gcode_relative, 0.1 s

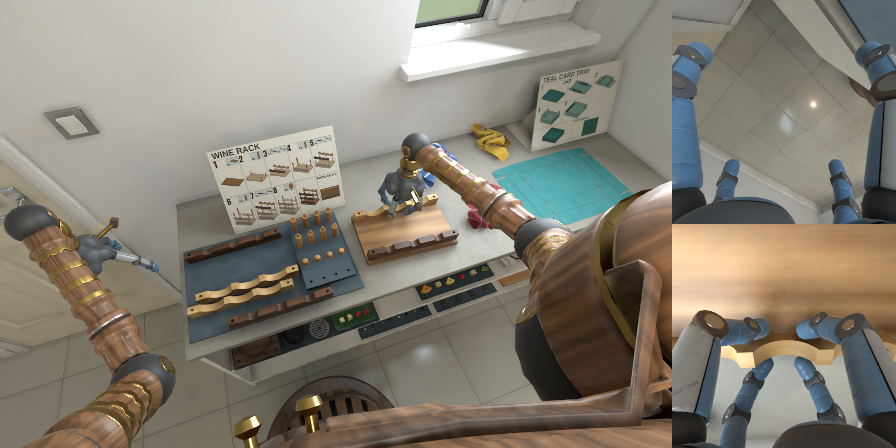R 674 -437 51, -1 3 -100, 75 66 2, 50, tips 0 -36 179, 34 0 178, 0 33 178, -34 1 178. L 638 479 125, 0 0 -100, 0 -100 0, 195, tips 0 110 179, 110 0 179, 0 -110 179, -110 0 179. Base. Head -18 56. Camera 105 -23 941, 53 -17 -83, -30 -95 0

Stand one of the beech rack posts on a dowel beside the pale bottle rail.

T1 G91 G1 X0.2 Y0.9 Z11.8 A0.0 B0.0 C0.0 S48.8
T1 M100 (index) -1.7 0.1 0.0
T1 M100 (ring) 0.4 -0.4 1.1
